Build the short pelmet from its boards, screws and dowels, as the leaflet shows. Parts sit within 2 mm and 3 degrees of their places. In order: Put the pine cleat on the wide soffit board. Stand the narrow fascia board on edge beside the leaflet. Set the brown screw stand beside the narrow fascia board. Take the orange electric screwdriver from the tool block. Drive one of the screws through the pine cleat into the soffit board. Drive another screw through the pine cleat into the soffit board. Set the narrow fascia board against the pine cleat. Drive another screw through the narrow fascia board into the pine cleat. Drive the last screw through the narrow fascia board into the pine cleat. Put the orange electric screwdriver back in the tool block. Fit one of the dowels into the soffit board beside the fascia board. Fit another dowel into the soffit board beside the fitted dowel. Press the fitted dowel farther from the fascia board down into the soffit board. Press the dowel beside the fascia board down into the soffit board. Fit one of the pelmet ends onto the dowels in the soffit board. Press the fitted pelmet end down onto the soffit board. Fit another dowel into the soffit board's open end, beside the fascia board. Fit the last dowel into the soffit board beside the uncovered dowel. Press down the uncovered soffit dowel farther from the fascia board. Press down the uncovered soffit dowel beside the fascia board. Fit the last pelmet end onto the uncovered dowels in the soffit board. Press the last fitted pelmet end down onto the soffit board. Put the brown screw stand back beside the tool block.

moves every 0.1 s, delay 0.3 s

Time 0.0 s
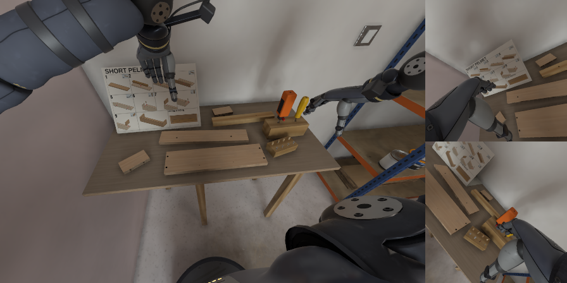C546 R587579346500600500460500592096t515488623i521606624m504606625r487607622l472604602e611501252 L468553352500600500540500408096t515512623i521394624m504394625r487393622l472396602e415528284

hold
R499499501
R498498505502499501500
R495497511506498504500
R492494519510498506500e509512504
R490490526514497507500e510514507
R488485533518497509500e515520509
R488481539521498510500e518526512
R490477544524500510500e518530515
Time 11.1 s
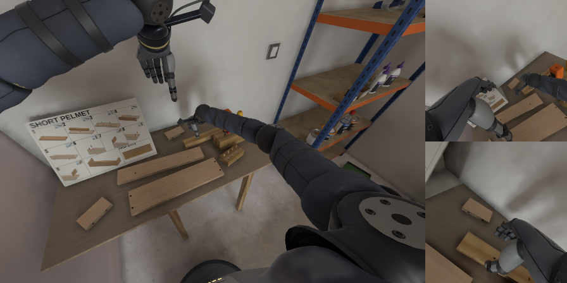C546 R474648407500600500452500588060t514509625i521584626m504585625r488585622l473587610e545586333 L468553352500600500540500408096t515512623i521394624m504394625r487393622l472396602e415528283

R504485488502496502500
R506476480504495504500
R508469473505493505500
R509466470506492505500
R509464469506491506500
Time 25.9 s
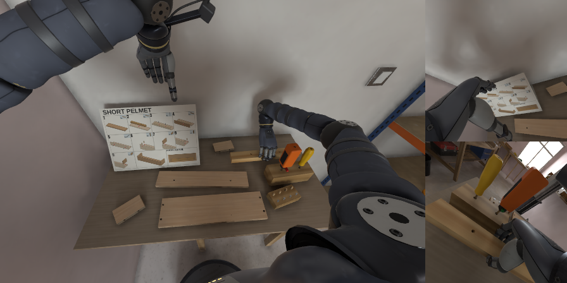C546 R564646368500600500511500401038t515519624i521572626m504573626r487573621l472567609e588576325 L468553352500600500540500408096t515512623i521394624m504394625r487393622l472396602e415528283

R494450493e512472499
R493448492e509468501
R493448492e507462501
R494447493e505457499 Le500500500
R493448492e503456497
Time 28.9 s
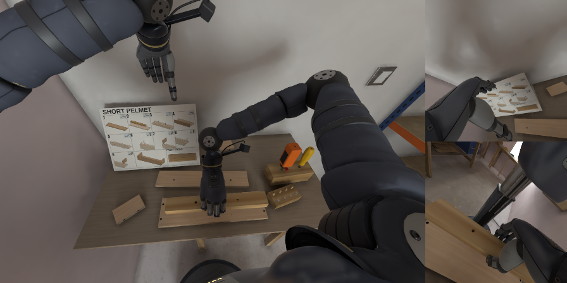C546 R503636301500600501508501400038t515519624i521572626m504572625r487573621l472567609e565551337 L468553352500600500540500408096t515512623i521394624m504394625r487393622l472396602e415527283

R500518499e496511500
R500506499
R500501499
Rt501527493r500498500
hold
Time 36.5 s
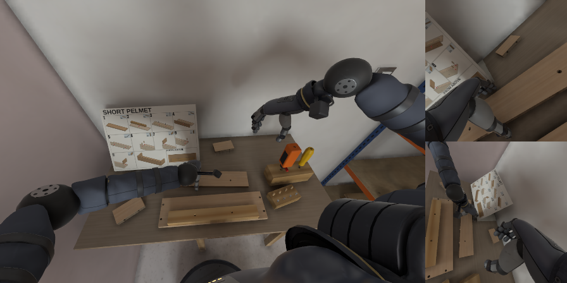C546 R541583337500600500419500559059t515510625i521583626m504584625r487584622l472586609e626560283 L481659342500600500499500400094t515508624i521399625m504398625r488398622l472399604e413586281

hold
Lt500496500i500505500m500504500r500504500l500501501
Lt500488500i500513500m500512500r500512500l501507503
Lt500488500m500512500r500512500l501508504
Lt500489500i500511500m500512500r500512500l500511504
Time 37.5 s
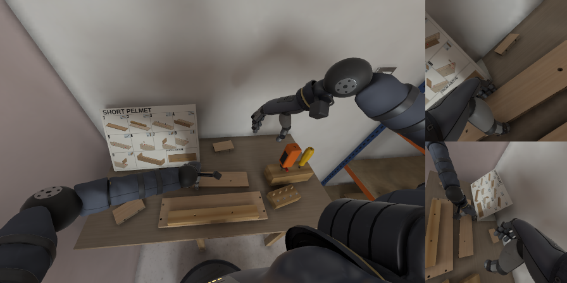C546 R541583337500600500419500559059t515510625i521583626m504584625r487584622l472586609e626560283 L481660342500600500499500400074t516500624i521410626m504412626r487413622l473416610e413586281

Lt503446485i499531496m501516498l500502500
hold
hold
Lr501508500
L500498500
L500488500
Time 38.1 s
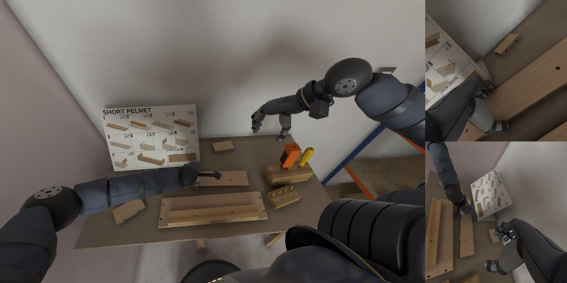C546 R541583337500600500419500559059t515510625i521583626m504584625r487584622l472586609e626560283 L481660342500600500499500400070t516495625i521410625m504410625r487410622l473414609e413586281

L500477500
L500473500
L500475500e494485503
L500484499e496489502
Le498494501
L500499500
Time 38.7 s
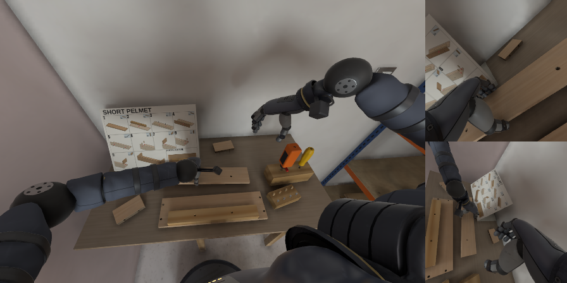C546 R542583337500600500419500559059t515510625i521583626m504584625r487584622l472586609e626560283 L481650342500600500499500400070t516495625i521410625m504410625r487410622l473414609e411581282

hold
Rt500505500i500496500m500496500r500496500l500495500 L500498500501501500500t501447485
Rt500506500i500490500m500490500r500495500 L498496498504500500500
Rt500506500i500494500m500495500r500495500l500495500 L495494496508499500500
Rt500504500i500495500m500495500r500495500l500495500 L493492495513499501500
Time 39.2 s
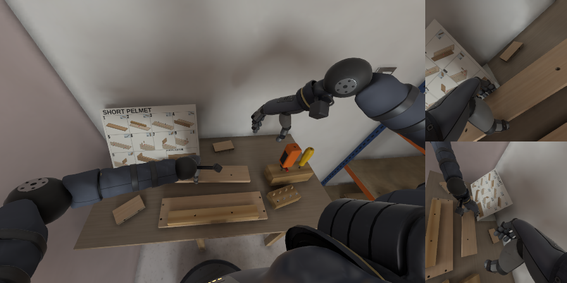C546 R541583337500600500419500559057t515511625i521583626m504583625r487583622l472585609e626560283 L481649342499600501498501400070t516495625i521410625m504410625r487410622l473414609e411579282

R498500499t500504500i500497500m500497500r500495500l500495500 L492490494517498502500
R489504501498503499500t500504500 L491489493518498503500
R478509504496507498500t500502500m500499500 L491489493518498503500
R466513507495510497500t500511498i500494499m500497499 L491490494519498502500e493508492
R456516508493513497500t499501500i500500499m500499500 L490490495519498502500e494508492
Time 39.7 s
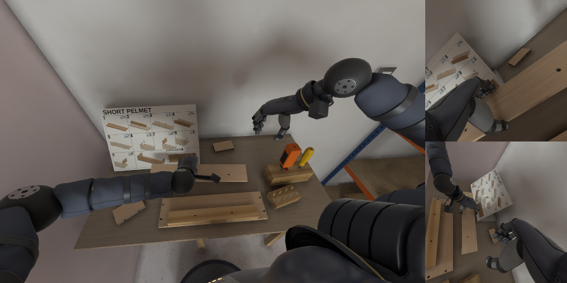C546 R540584337500600499420501560041t515518625i521574626m504574625r487575622l472576609e625558285 L477644341496596526501526403070t515495625i521410625m504410625r487410622l473414609e405583278

R451518509493514497500i500501500 L490489494519499502500e495509492
R450519509493515497500m500501500e456469552 L490490493519498502500e496510492
R451519508492515497500t500498500m500501500 L491489494519498502500e498510493
R452518509493515497500 L492489494519498503500e500509495
R451519509493515496500 L491490494519498503500
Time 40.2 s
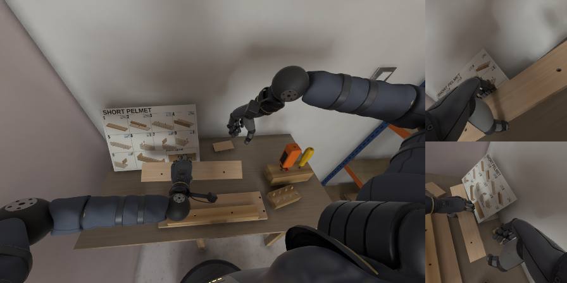C546 R514594342505598483440516578037t515520625i521573625m504573625r487574622l472576609e609543311 L472638338490578561502562421070t515495625i521410625m504410625r487410622l473414609e402588273

R451518509492515496500 L491491495519498502500
R451518508492515497500 L491491496518498502500
R452519508493515497500 L492491496517498503500
R455521506494514497500e443503516 L494493496514499502500e500512492
R460522504494512498500e450506511 L496495497510499501500e499511491
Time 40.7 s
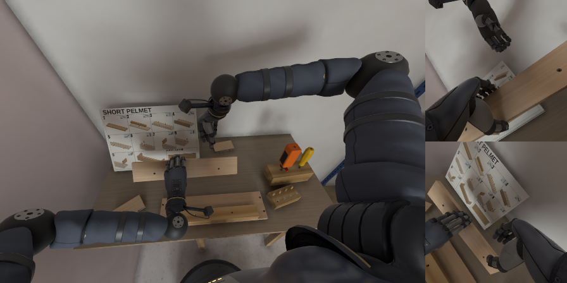C546 R490604346505595468463531587038t515520624i521573625m504573625r487574622l472576609e576536332 L467632337485555582501583445070t514495624i521410625m504410625r487409622l473414609e402593270

R476522498496507499500 L497497498e500506495
R493520494499503500500 L500498499502500500500
R501512495
hold
R501499499
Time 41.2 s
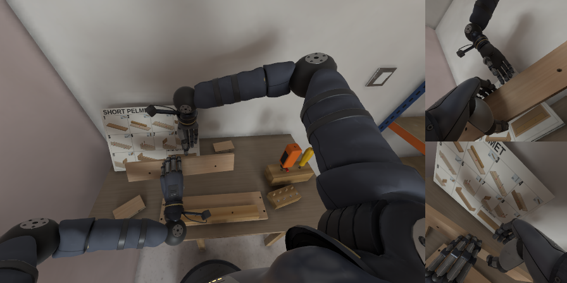C546 R473616346503591459480541589038t515520624i521573625m504573625r487574622l472576609e556540337 L465630336482541590500591459070t514495624i521410625m504410625r487409622l473414609e403597267

Lt504446485r501508500
hold
hold
R502506497500501500500
R502512494499501501500
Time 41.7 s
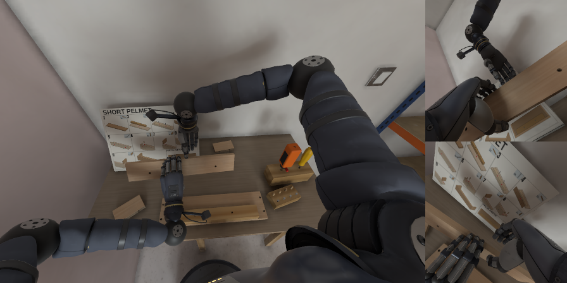C546 R473617346502591459480540589038t515520624i521573625m504573625r487574622l472576609e556541338 L465630336482541590500591459070t514495624i521410625m504410625r488409622l473414609e403597267

R502515493499501501500
R501515493
R500513493500501500500
R500510494
R500506496
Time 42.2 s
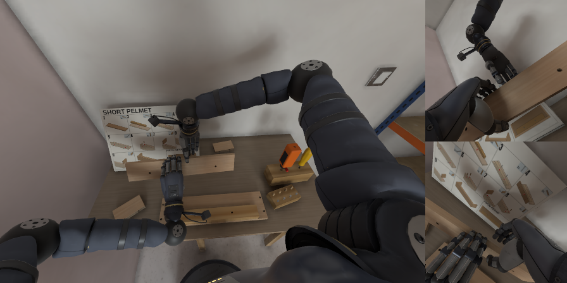C546 R473623343500591458481541589038t515520624i521573625m504573625r487574622l472576609e556544338 L465630336482541590500591459070t514495624i521410625m504410625r488409622l473414609e402597267

Lt505446485m500517497
hold
hold
Rt500505500i500495500m500495500r500494500l500495500
hold
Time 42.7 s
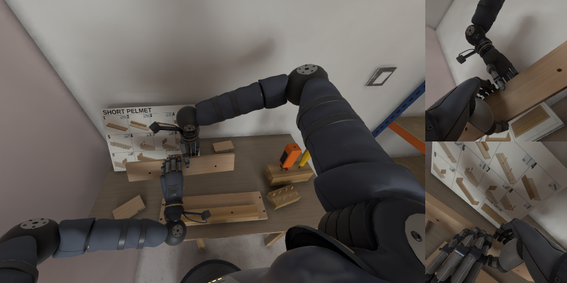C546 R473626342500591458482541589038t515520624i521573625m504573625r487574622l472576609e555545338 L465630336482541590500591459070t515495625i521410625m504410625r488410622l473414609e402597267

Rt500505500i500495500m500495500r500494500l500495500
Rt500504500i500495500m500495500r500494500l501495500
Rt500504500i500495500m500495500r500494500l501495500
Rt500504500i500495500m500495500r500494500l500495500
Rt500504500i500494500m500495500r500494500l500495500
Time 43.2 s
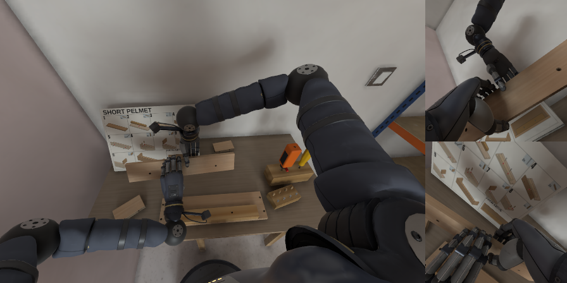C546 R473626342500591458482541589027t515526624i521567626m504568625r487567622l472570609e555545338 L465630336482541590500591459070t516495625i521410625m504410625r488410622l473414609e402597267

Rt500504500i500495500m500495500r500494500l500495500
Rt500504500i500494500m500495500r500494500l500495500
Rt500505500i500494500m500495500l500495500
Rt500502500i500499500m500495500r500500499l500495500
Rt501510497i499494498m500498499r501497499l500494500
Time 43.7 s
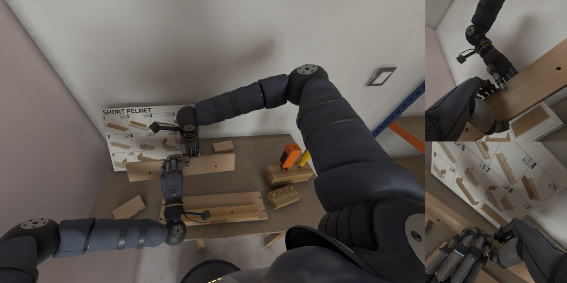C546 R473626342500591459482541589014t515531624i521560626m504560625r487559622l472562609e555545338 L465630336482541590500591459070t516496625i521410625m504410625r488410622l473414609e402597267

Rt503529488i499484493m500494496r501495498l500496500
Rt506543476i498475488m501489493r501493497
Rt507546472i498473486m501487493r501493497l501497499
Rt506546472i497472486m501486494l501496499
hold
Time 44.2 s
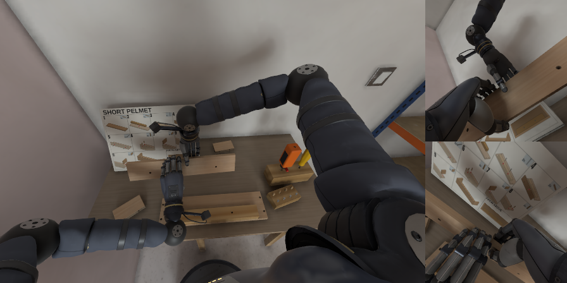C546 R473626342500591458482541589009t516534624i522558626m504558625r488557622l472556610e555545338 L465630336482540590500591459070t516496625i521410625m504410625r488410622l473414609e402597267

hold
Rm499487493l501497499
Lt501471497i500516499m500508499r500504500
Lt499500500i500501500m500501500r500500501
Lt500501500i500498500m500498500r500498500l500498500
L500500499t500502500i500497500m500497500r500497500l501500500
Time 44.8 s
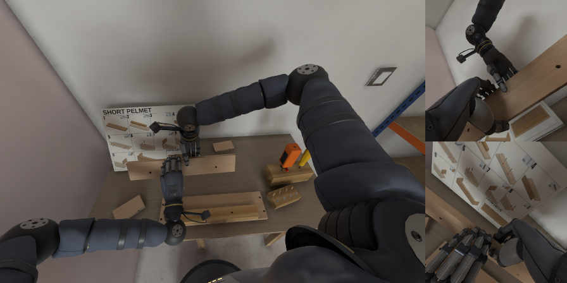C546 R473625342500591458481541589008t516534624i522557626m504557625r488556621l472555609e555545338 L465630336483541590500591459070t516496625i521410625m504410625r488410622l473414609e402597267

Lt500501500i500496500m500495500r500495499l500496500
Ri497470484r500496498l501499500 Lt500507499i500492500m500492500r500492500l500492498
Lt499514498i500489500m500486500r500489500l499486495
Lt499512498i500492500m500490500l500489495
L500500500t500504500m500496500
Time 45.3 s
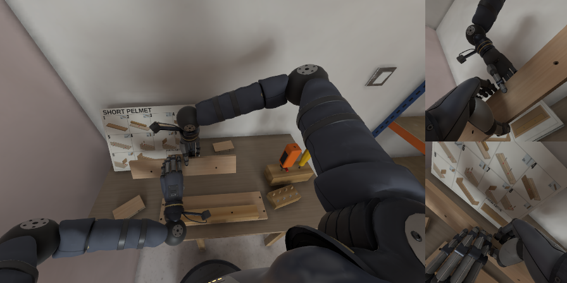C546 R473626342500591458482541589008t518535624i522559626m503556625r488555621l473553609e555546338 L465630336482540590500591459082t516502624i521405625m504405625r488405622l473410609e402597267

Lt500497501i500501500m500502500r500500499
Lr500501500
Rt503545472m502487493r500497499
hold
hold
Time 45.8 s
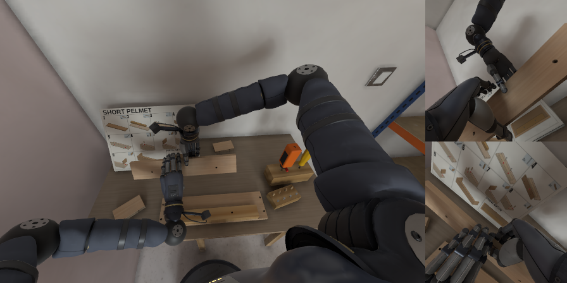C546 R473626342500591459482541589008t518535624i521559626m502556625r488554621l473553609e555546338 L465630336482540590500591459096t515511623i521398625m504397625r488397621l473401605e402597267

L502495489e496505493
L504490479e493510486
Rt502545472i498469483r501497499l499499500 L504489476e494509487
L504491479e495508489
R501499500 L503494488e497506493
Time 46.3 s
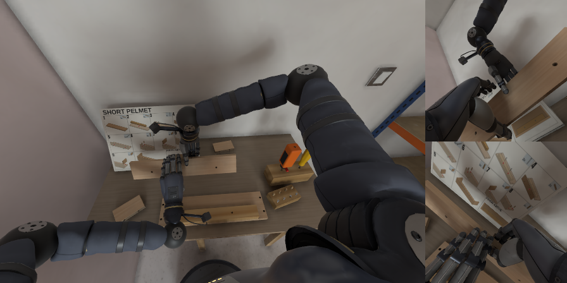C546 R473626342500591459482541589008t517535624i521559626m502556625r487555621l473553609e555545338 L465628332482541590500591459096t515509624i521398625m504397625r488397622l473401605e401599264

hold
Rt502544473l500501500
L500500500
R501499500 L500499498
R507502502503499501500l501499500 L498493494499499500500e496503493
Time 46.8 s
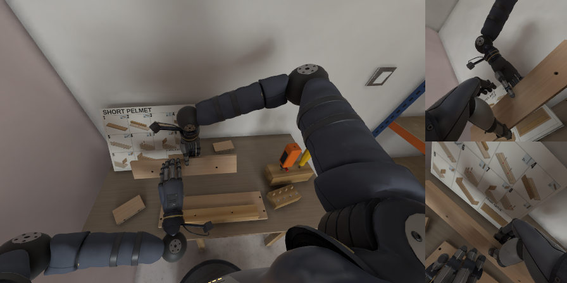C546 R474626342500591459482541589008t517535624i520559626m502556625r488555621l472552609e555545338 L467625326482541590500591459096t515509624i521398625m504398625r488397622l473401605e399602261

R515506506508499502500 L494486493497497498500e492505487
R524511510512499503500 L484476502493493496500
R531514512515499503500e528502495 L474468513490490494500
R535516513517498503500 L469465519489489493500
R535517514517498503500t501544473m503486493r500498500 L468465519488488492500e488479504
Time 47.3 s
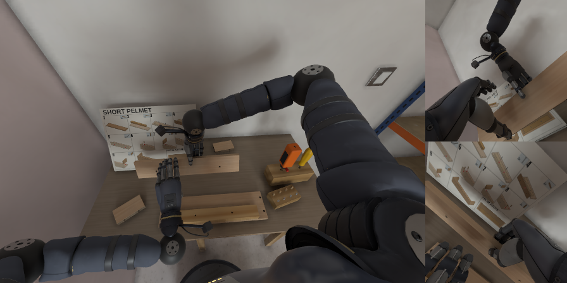C546 R480629345499595469480530593008t516535624i520559626m502556625r488555621l473553609e562546338 L463619325479546586506589454096t515509624i521398625m504398625r488398622l473401605e397602258

R533519513516498503500 L467464519488488492500e491476506
R530520512515498502500 L467464519488488493500e492478507
R518521507509499501500m499488494r500496499l499500499 L467465519488488493500e494479509
R506519502504500501500 L466464520488488492500e496478511
R500512500 L465465520488488492500e498477512
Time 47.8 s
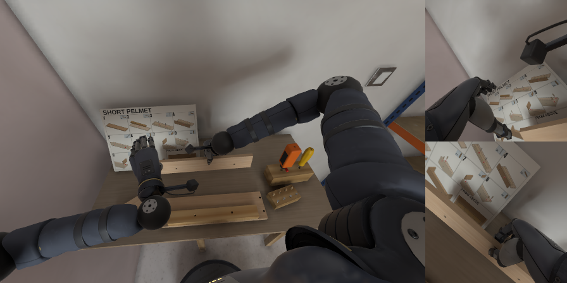C546 R498640353494600499475500597008t516535624i520558626m507557625r487555622l473553610e578553333 L444601335470568567529573439096t515509624i521398625m504398625r488398622l473401605e390591260

Rm500487493r501495499l502498499 L466465519488488493500e500474514
L468465518489488493500e499469514
L470467517489489493500e501471513
L476474514491492495500e504479511
Rr501494498l500499500 L484483510494494497500e504487508
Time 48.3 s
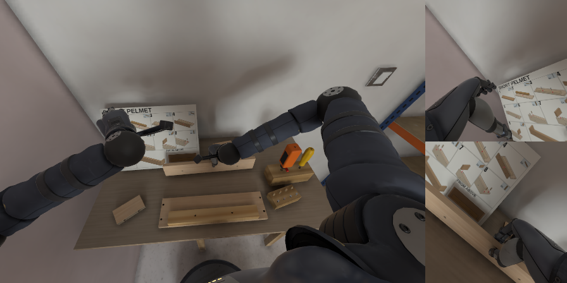C546 R500646354494600502475496597008t516535624i520558626m505557625r487555623l472553609e578556333 L426582345469585542554552434096t515509624i521398625m504398625r488398622l473401605e389577267

L491491505e502492504
L497497501500499499500
hold
hold
hold
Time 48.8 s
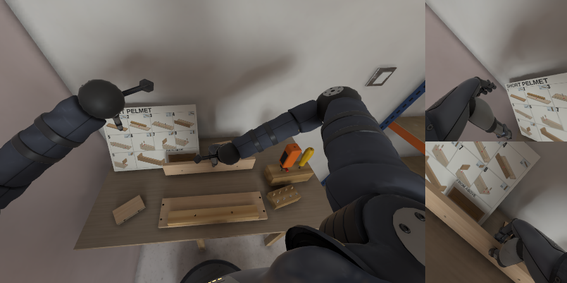C546 R500646354494600502475496597008t516535624i520558626m505557625r487555623l472553609e578557333 L418574350471591530563542435096t515509624i521398625m504398625r488398622l473401605e390570270

Rt501544473l502498499
R500498500
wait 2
Rm500488494r501494497l500499500
R500498500
hold
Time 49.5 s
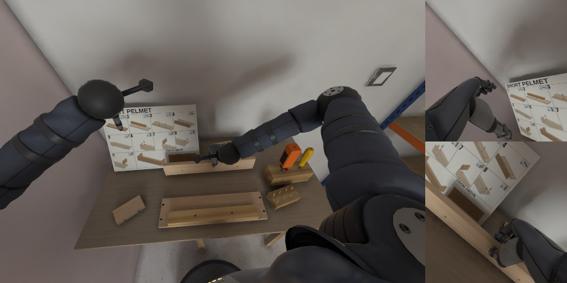C546 R500645354494600502475496597008t516534624i520558626m506557625r488554622l472553609e578556333 L418574350471591530563542435096t515509624i521398625m504398625r488398622l473401605e390570270

R499500499500501500500
R499504499501502499500
R499507500501502498500
R499507500
R499505500
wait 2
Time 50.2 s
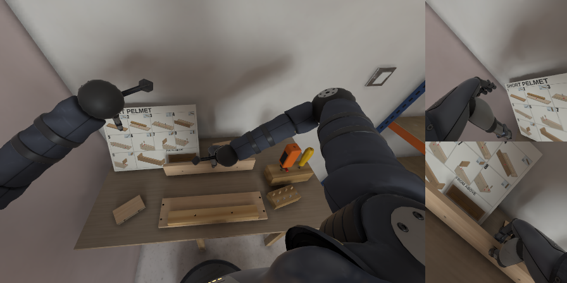C546 R499649354496600503478496597008t516534624i520558626m506557625r488554622l472553609e576558334 L418574350471591530563542435096t515509624i521398625m504398625r488398622l473401605e390570270

Rt501544474m499488494l502498500
hold
hold
R501500499i498469483l501499499
hold
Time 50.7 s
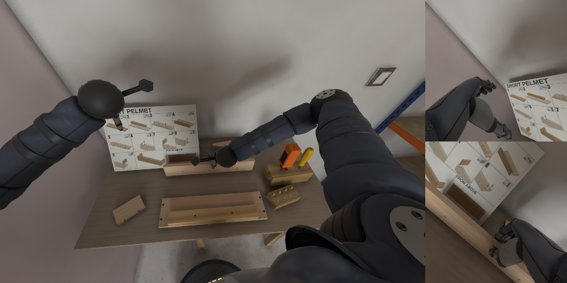C546 R499649354496600503478496597008t516534624i520558626m504557625r488554622l473553609e575559334 L418574350471591530563542435096t515509624i521398625m504398625r488398622l473401605e390570270

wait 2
Rt498525490i499484493m500494497r500497499l500499500
Rt500501500i499500500m500499500r500499500l500499500
Rt500499500i500502500m500501500r500501500l500501500
Rt500498499i499503500m500503500r500503500l500503500
Rt500498499i500504500m500504500r500504500l500505500
Rt499494500i500507500m500508500r500511499l499511500
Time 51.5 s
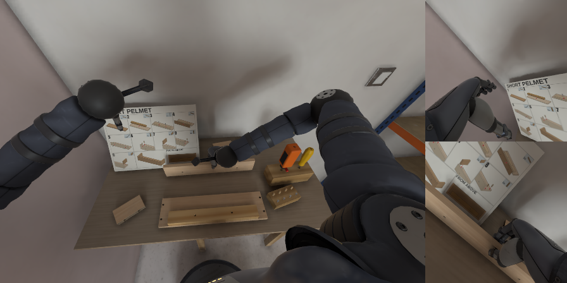C546 R499649354496600503478496597011t516532625i522559626m504557625r487555623l473553609e575559334 L418574350471591530563542435096t515509624i521398625m504398625r488398622l473401605e390570271

Rt499489500i500512499m500513500r501512499l499515501
R500500500i500509499
Rt500495500r500508500l500510500
Rm500502500l501506499
hold
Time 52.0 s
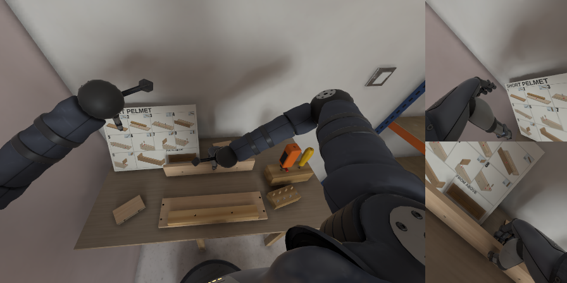C546 R499649354496600503478496597033t515522624i521571625m504570625r488568622l472568610e575559334 L418574350471591530563542435096t515509624i521398625m504398625r488398622l473401605e390570271

hold
Rl500501500
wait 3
R500501500e499500500 L500501500e500498499
Re497497501 Le499495498
Re495495501 Le499494497
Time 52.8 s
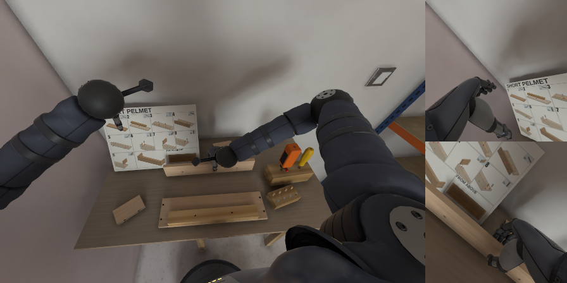C546 R499649354496600503478496597036t515521624i521573625m504572625r488573622l473575609e575559334 L418574350471591530563542435096t515509624i521398625m504398625r488398622l473401605e390570271

Re495494501 Le499493497
Re495494500 Le499493496
R500500499e495494500 Le500492496
Re495494500 L500500500e500492497
Re497496500 Le500494498
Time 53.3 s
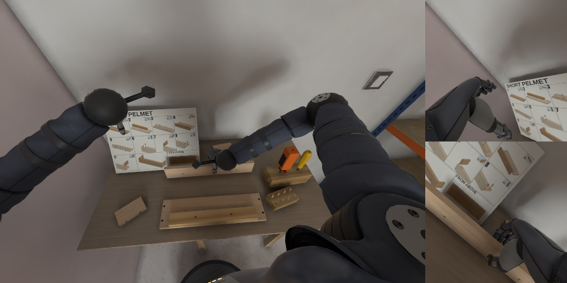C546 R499656354496600503478496597036t515521624i521573625m504572625r488573622l473575609e573563335 L418581350471591530563542435096t515509624i521398625m504398625r488398622l473401605e389574269

R500499500 L500500499
R500499500
L500499500
hold
hold
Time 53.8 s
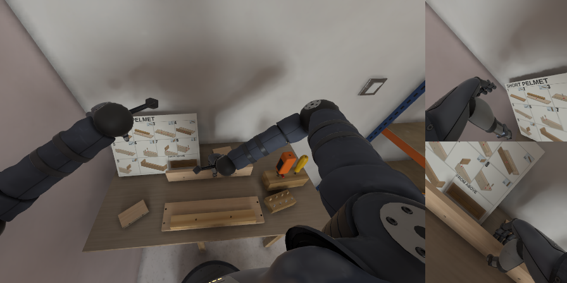C546 R499661354496600503478496597036t515521624i521573625m504572625r488573622l473575609e572566335 L418586350471591530563542435096t515509624i521398625m504398625r488398622l473401605e389577268

hold
R499489500t500492500i500508500m500508500r500509500l500508500
R500479499t500483500i500516500m500517500r500515500l500514500e514496496
R507474496501501500500t500482500i500517500m500518500r500516500l500514499e521493494
R516474489r500512500
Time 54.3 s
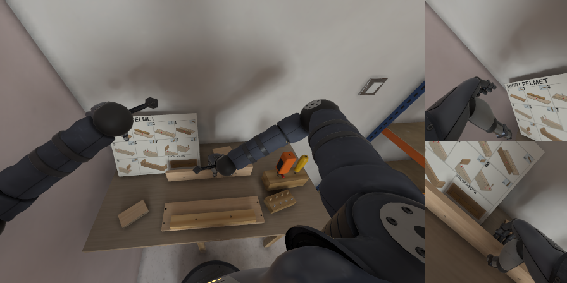C546 R499659354496600503478496597039t515520624i521574625m504574625r488574622l473576609e573565334 L418586350471591530563542435096t515509624i521398625m504398625r488398622l473401605e389576268

R526482481500500500500
R536492474m500501500
R540497472e545504474
R541498472e545503470
R541498471499499500500e543501465
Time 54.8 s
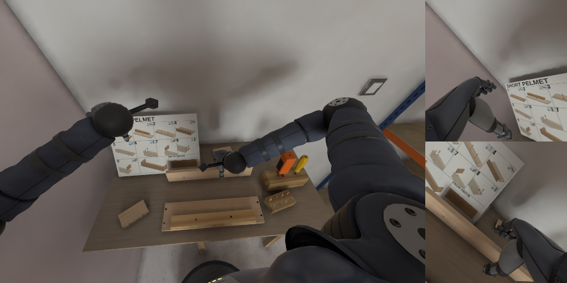C546 R510649346496600504478495597074t515502624i521591625m504591625r487592622l473590608e588562328 L418586350471591530563542435096t515509624i521398625m504398625r488398622l473401605e389577268

R541499471499498499500e545498460
R541499473499497498500
R541500473499497499500
R541500473499497499500
R542500473498496498500
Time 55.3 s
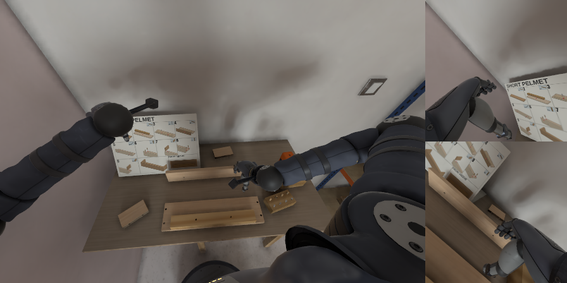C546 R533648330497600503475496597074t515502624i521591625m504591625r487592622l473590608e612562307 L418586350471591530563542435096t515509624i521398625m504398625r488398622l473401605e389577268

R542502475498496498500
R542506480499497499500
R541514491499498499500
R538520501e503488485
R529519505e500492499
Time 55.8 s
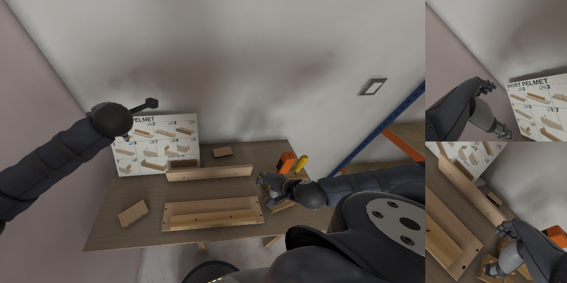C546 R556649317499600501469499595074t515502624i521591625m504591625r487592622l473590608e628553278 L418586350471591530563542435096t515509624i521398625m504398625r488398622l473401605e389577268

R520514506e499496503
R510507504e500499501
hold
hold
hold
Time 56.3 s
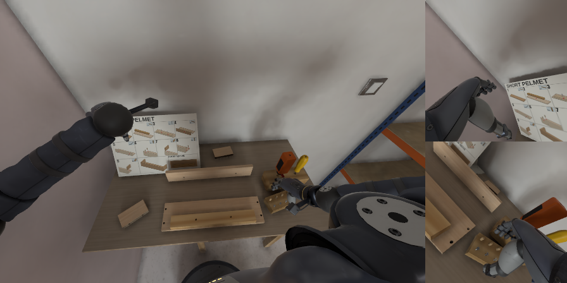C546 R570657318499600500468500595074t515502624i521591625m504591625r487592622l473590608e628549274 L418586350471591530563542435096t515509624i521398625m504398625r488398622l473401605e389576268

hold
hold
R499500501
R499500501
hold
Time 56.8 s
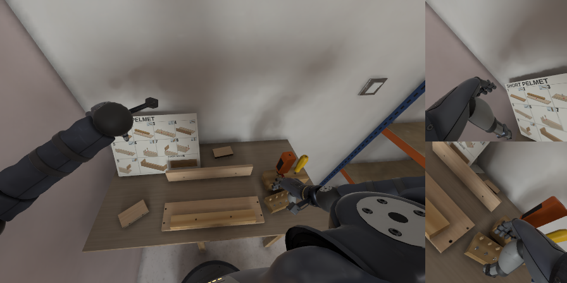C546 R570657318500600500468500595074t515502624i521591625m504591625r487592622l473590608e628549274 L418586350471591530563542435096t515509624i521398625m504398625r488398622l473401605e389576268

hold
R500509500500499500500
R500518500500498499500e495508520
R500521500e494508525
R500520499e493510522
R500517500
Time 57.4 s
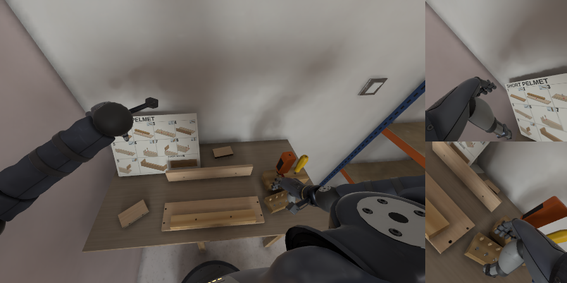C546 R570659318500600500467500595074t515502624i521591625m504591625r487592622l473590608e627551279 L418586350471591531563542435096t515509624i521398625m504398625r488398622l473401605e389576268

R500513500
R500507500
R500503501
hold
Rm500502499
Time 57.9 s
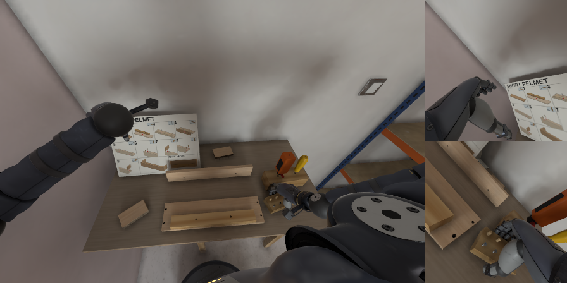C546 R570669318500600501467500594073t515502624i521591625m504590625r487592622l473590608e625556287 L418586350471591531563542435096t515509624i521398625m504398625r488398622l473401605e389577268

hold
hold
Rt500507500i500494500m500496500r500495500l500493501
Rm500495500r500489500
Rt500507500
Rt500506500i500495500m500495500r500496500
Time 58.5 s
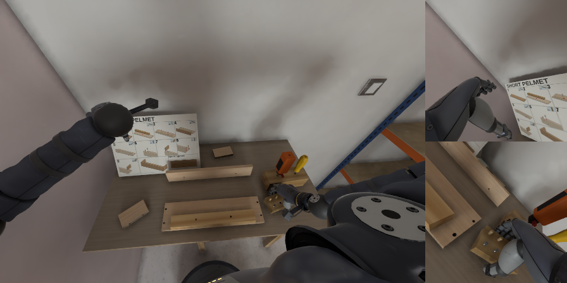C546 R570669318501600500467500594073t515502624i521591625m504590625r487592622l473590608e624556287 L418586350471591530563542435096t515509624i521398625m504398625r488398622l473401605e389577268

Rt500505500i500495500m500495500r500501500l500499500
Rm500495500
Rt500511500i500495500m500499500r500499499l500498500
Rt502527496i499487499m500495499r500497499
Rt503536492i499482498m500492499r500495499
